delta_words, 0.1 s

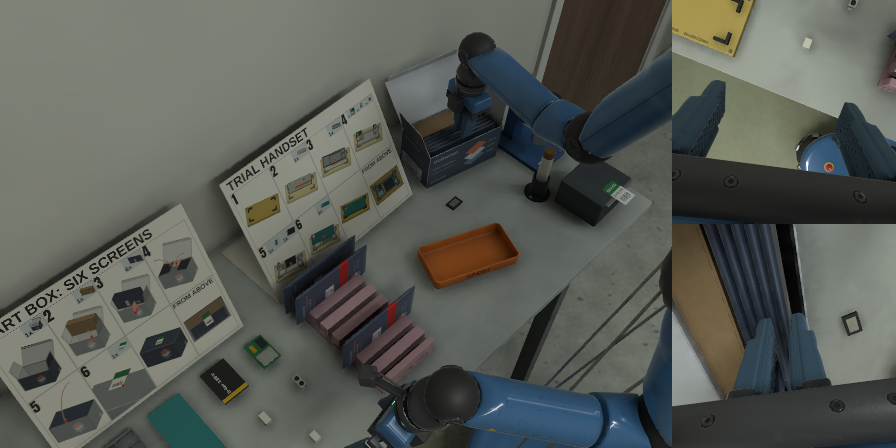R 292 1261 1249, 1 100 0, 51 0 -86, 14. L 58 1160 490, -45 88 16, 56 14 82, 94. Base. Camera 1390, 0 79 61, 100 0 0

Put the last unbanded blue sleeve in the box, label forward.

R up 3 tipaway 0 L right 0 B500500500
